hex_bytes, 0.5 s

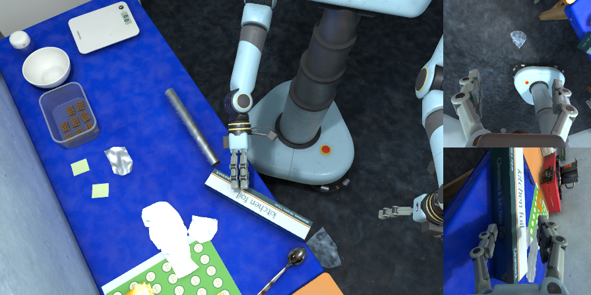R 52 1013 339, 5 43 -90, -25 -87 -43, 66. L 435 895 206, 1 100 4, -97 0 23, 104. Camera 1070, -1 91 41, 100 1 0

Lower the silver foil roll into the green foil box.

80D7FD7D56FA7FB77C5E18007FF800800800800000
